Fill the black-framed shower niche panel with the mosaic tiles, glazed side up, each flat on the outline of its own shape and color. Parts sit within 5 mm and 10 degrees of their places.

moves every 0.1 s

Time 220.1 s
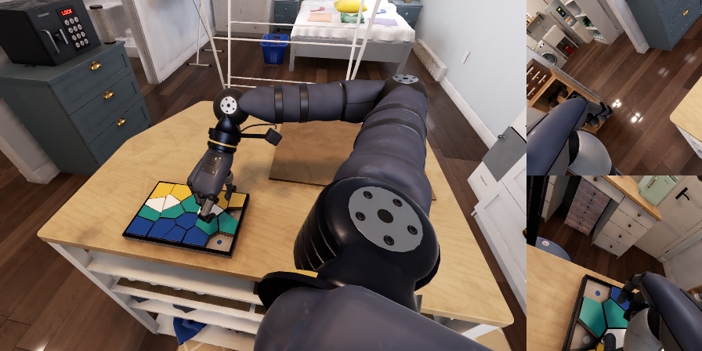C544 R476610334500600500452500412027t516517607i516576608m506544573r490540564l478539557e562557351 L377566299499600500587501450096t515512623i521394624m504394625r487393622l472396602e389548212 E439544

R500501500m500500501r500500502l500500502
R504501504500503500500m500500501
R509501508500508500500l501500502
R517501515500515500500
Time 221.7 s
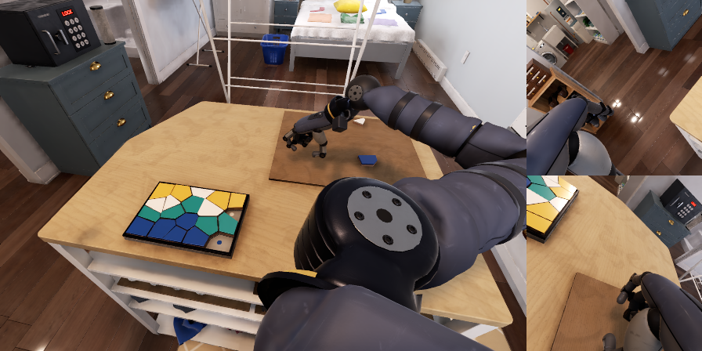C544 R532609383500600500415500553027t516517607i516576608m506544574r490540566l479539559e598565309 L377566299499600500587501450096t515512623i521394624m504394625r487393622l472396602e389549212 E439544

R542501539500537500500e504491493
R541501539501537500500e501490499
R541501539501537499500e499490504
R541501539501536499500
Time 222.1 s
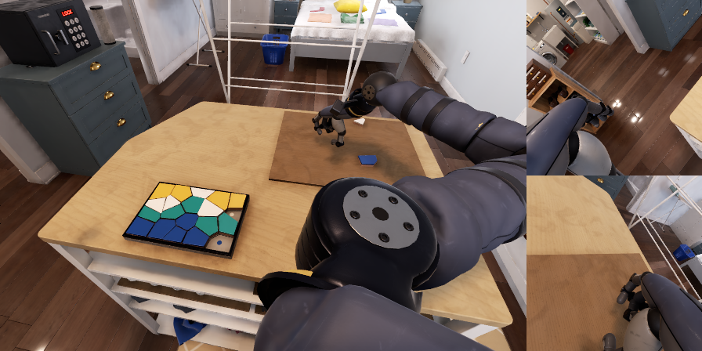C544 R551610400499600499456500590027t516517607i516576608m506544574r490540566l479539559e599561307 L377566299499600500587501450096t515512623i521394624m504394625r487393622l472396602e389549212 E439544

R542501540501536499500
R541500540500537499500
R541501540500537499500e488493525
R541501540501537499500e486496527
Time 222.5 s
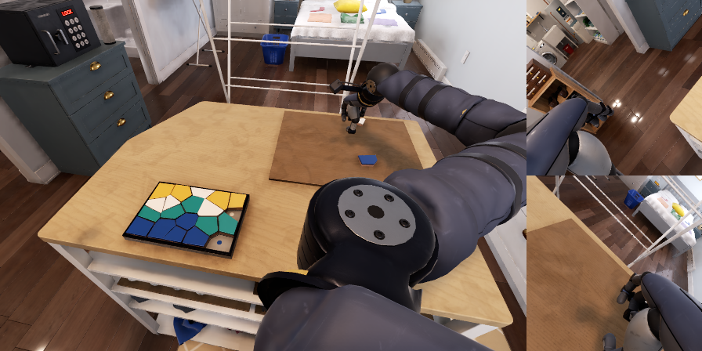C544 R570609416499600499509501600027t516517607i516576608m506544574r490540566l479539559e596557315 L377566299499600500587501450096t515512623i521394624m504394625r487393622l472396602e389549212 E439544

R540502539501536499500e481497532
R539502538500535499500e477498535
R536503535500533499500
R529504529500527498500
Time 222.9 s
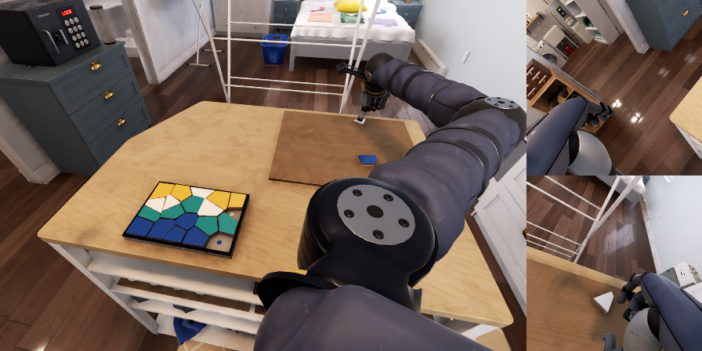C544 R587610431499600500556501583027t516517607i516576608m506544574r490540566l479539559e587557329 L377566299499600500587501450096t515512623i521394624m504394625r487393622l472396602e389548212 E439544

R521504522500521498500
R512504514500513499500
R505505507500506499500
hold
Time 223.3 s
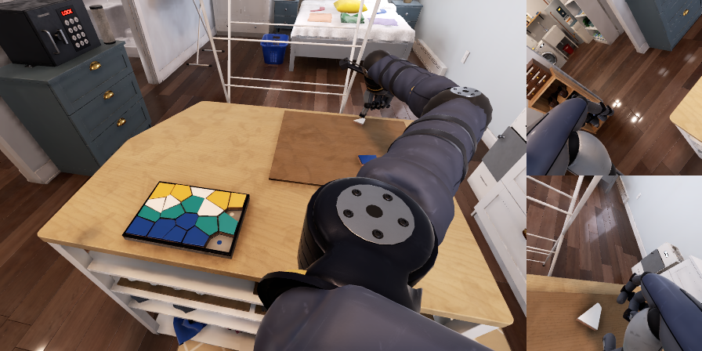C544 R592611436500600500570500572027t516517607i516576608m506544574r490540566l479539559e580556337 L377566299499600500587501450096t515512623i521394624m504394625r487393622l472396602e389549212 E439544

R499502501
hold
hold
hold
hold
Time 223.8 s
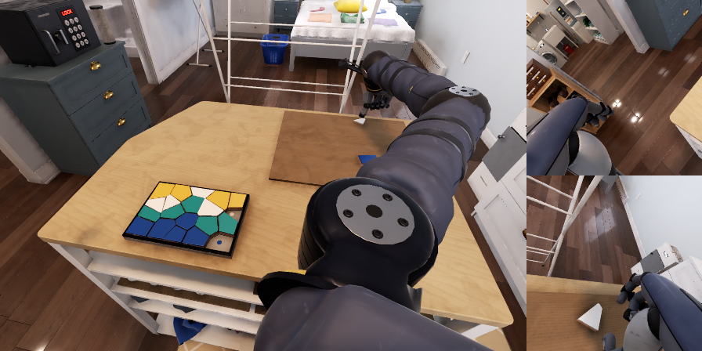C544 R592611436500600500569500572027t516517607i516576608m506544574r490540566l479539559e580556338 L377566299499600500587501450096t515512623i521394624m504394625r487393622l472396602e389549212 E439544

R495512510
R492521518
R493522515
R498519505
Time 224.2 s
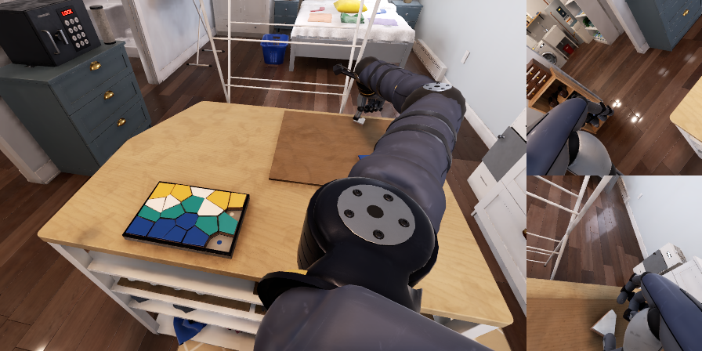C544 R590618441500600500569500572027t516517607i516576608m506544574r490540566l479539559e573557343 L378566299499600500587501450096t515512623i521394624m504394625r487393622l472396602e389548211 E439544

R501513499
R502508499501501500500
R500505500
hold
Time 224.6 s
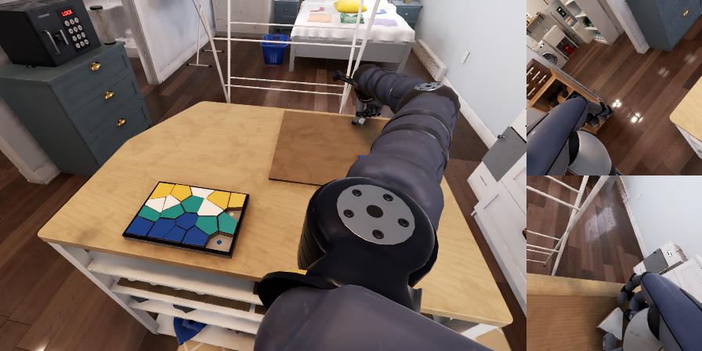C544 R590621442500600500570500572027t516517607i516576608m506544574r490540566l479539559e572558344 L377566299499600500587501450096t515512623i521394624m504394625r487393622l472396602e389549212 E439544

hold
Rt500505500i500495500
hold
Rt501505500i501495500
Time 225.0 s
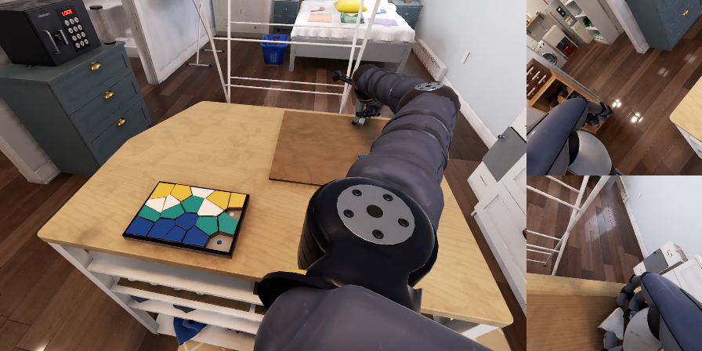C544 R590621441500600500570500572022t516521607i516573608m506544574r490540566l479539559e572558344 L377566299499600500587501450096t515512623i521394624m504394625r487393622l472396602e389549212 E439544

Ri501494500
Rt500499500i500498500
Ri500497498m500500499r500500499
Rt500503498i501495497m500500497r500500497l500500497
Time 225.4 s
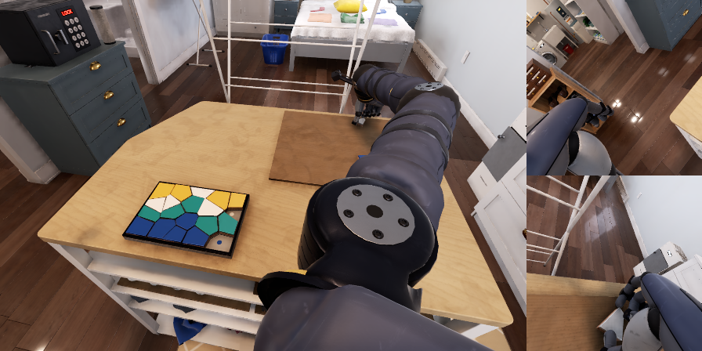C544 R590621441500600500570500572021t516521607i517570608m506544574r490540566l479539559e572557344 L377566299499600500587501450096t515512623i521394624m504394625r487393622l472396602e389549212 E439544

Rt500504499
Rt500507498i501493498m500500497r500500497
Rt500507498i501492498m500500497r500500497l501501498
Rt500508498i501491497m500500497l501501498
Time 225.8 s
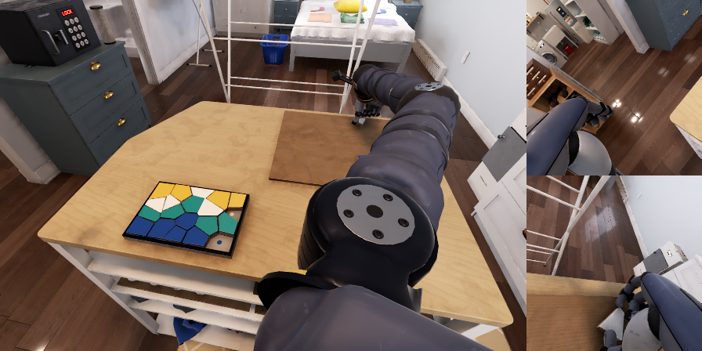C544 R590621441500600500570500572020t517521607i517571608m506544570r490540562l479540556e572558344 L377566299499600500587501450096t515512623i521394624m504394625r487393622l472396602e389549212 E439544

R500500500m500500497r500500497l501501498
R500494500m500500497l500500498
R500488500500499500500m500500497r500501497l500500498
R496486496500497500500
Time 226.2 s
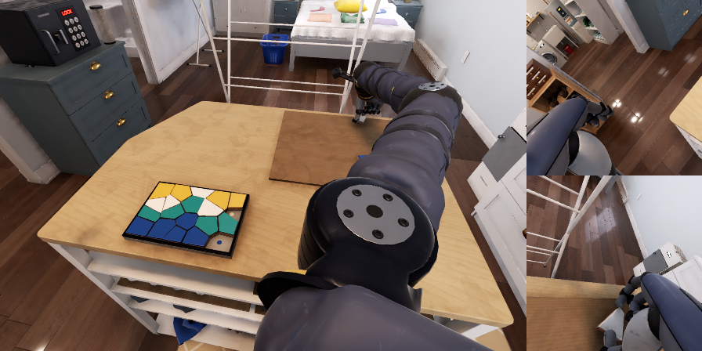C544 R590619441500600500569500572020t517521607i517570608m506544566r490540559l479540553e573557343 L377566299499600500587501450096t515512623i521394624m504394625r487393622l472396602e389549212 E439544

R492487491500495500500m500500497r500501498l500501498
R484489483500491500500
R475492475500486500500
R466495466500481500500m500501499r500501499l500501499e530500467
